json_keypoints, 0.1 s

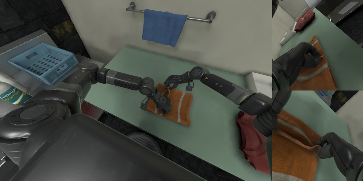R 520 -13 26, 0 0 -100, 9 100 0, 0, tips 16 45 121, 22 60 126, 4 59 125, -12 54 122, -28 56 109. L 330 -16 25, 0 -9 -100, -6 99 -9, 0, tips 18 -46 121, 22 -60 126, 4 -57 124, -13 -54 122, -28 -56 109. Base. Head 26 54. Camera 76 32 576, 49 25 -83, 43 -90 -2
{"right": {"points": [520.2, -12.3, 145.6, 519.4, -22.6, 25.6, 521.2, -2.7, 25.6], "thumb": [16.4, 44.8, 121.5], "index": [21.8, 59.6, 126.1], "middle": [3.6, 59.3, 125.2], "ring": [-12.4, 53.6, 121.9], "little": [-27.8, 55.7, 109.0]}, "left": {"points": [329.3, -5.8, 144.6, 329.0, -6.2, 24.2, 330.1, -26.1, 25.9], "thumb": [17.7, -46.4, 120.7], "index": [22.0, -59.8, 125.7], "middle": [3.9, -57.2, 124.4], "ring": [-12.8, -54.0, 121.8], "little": [-28.0, -56.1, 109.2]}, "base": [0.0, 0.0, 0.000], "head": [0.449, 0.949]}

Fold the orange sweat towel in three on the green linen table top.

{"right": {"points": [520.4, -8.0, 153.4, 519.6, -18.4, 33.4, 521.3, 1.5, 33.4], "thumb": [18.6, 64.2, 112.0], "index": [20.2, 40.7, 118.1], "middle": [4.5, 50.9, 121.3], "ring": [-12.4, 51.9, 121.9], "little": [-27.7, 54.0, 109.0]}, "left": {"points": [328.6, -4.2, 151.8, 328.7, -3.1, 31.4, 329.8, -23.0, 32.8], "thumb": [18.7, -63.7, 111.6], "index": [20.0, -42.8, 118.7], "middle": [4.0, -51.0, 121.6], "ring": [-12.8, -53.0, 121.8], "little": [-28.0, -55.3, 109.2]}, "base": [0.0, -0.2, 0.000]}
